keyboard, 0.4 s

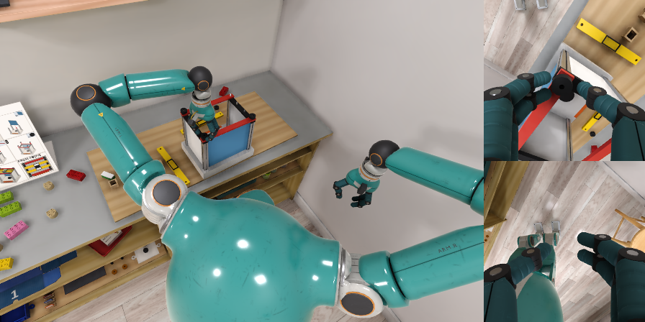R 399 736 432, 0 100 3, 93 1 -38, 31, tips 0 -25 145, 12 23 147, -12 23 147. L -82 733 676, 1 100 -1, -90 1 43, 31, tips 0 24 145, 12 -24 147, -12 -23 147. Base. Camera 1001, 6 79 61, 100 -8 0

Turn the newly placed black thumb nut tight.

R> x1 L> f3 s1 q28 x1
